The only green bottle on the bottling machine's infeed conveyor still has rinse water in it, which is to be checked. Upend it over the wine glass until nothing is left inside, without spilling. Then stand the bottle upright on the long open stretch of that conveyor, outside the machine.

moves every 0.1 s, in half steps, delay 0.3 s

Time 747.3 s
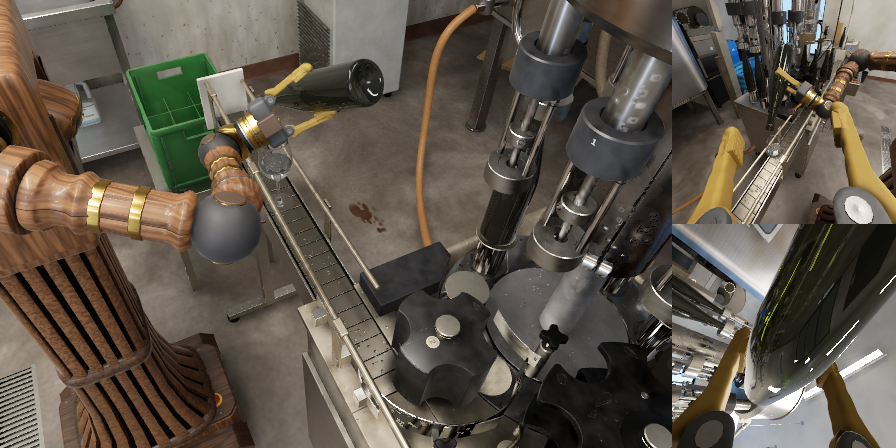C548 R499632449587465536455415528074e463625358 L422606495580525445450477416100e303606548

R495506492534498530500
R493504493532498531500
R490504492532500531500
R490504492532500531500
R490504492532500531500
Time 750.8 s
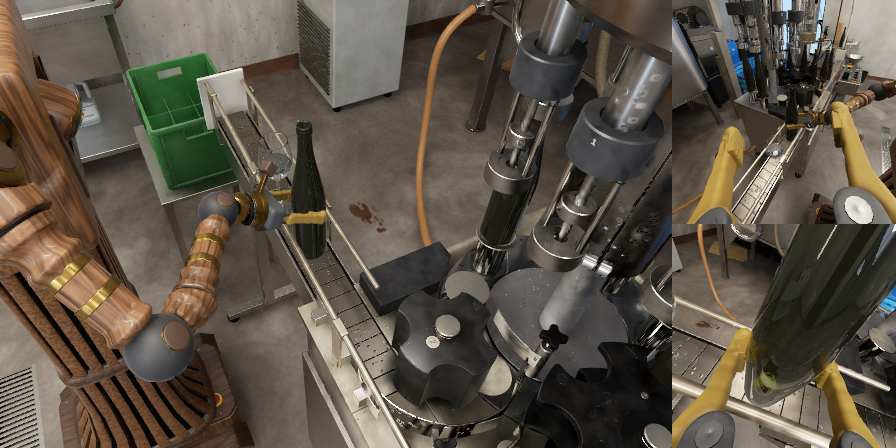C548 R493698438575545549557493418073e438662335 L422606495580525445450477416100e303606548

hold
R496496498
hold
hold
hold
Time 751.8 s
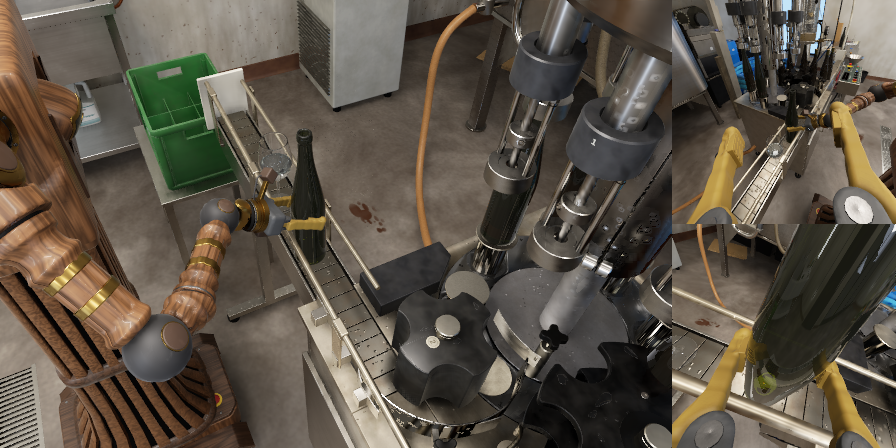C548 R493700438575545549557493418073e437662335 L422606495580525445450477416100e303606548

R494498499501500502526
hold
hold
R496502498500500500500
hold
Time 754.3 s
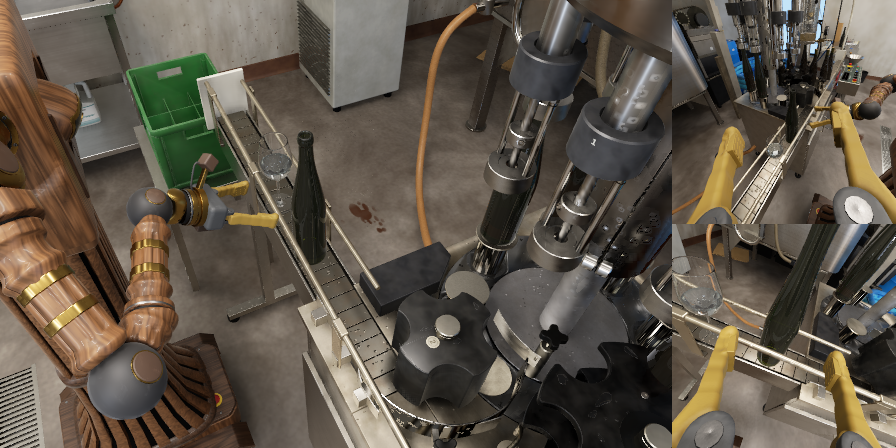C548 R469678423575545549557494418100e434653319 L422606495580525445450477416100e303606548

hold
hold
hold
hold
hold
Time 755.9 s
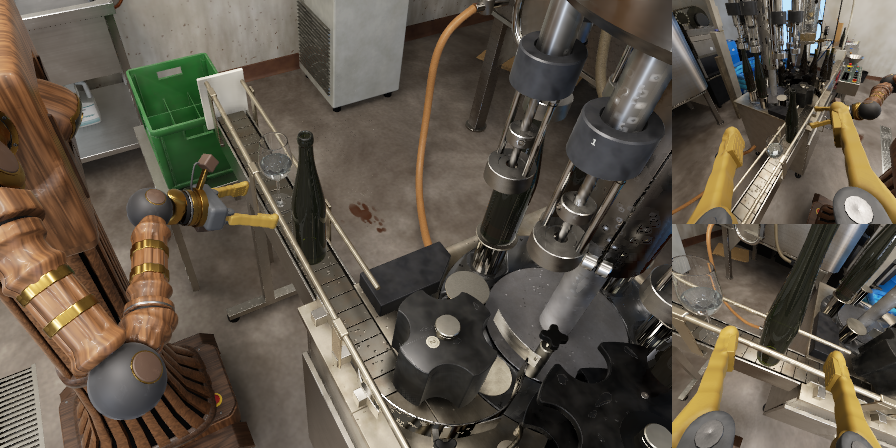C548 R469679423575545549557494418100e434653319 L422606495580525445450477416100e303606548

done
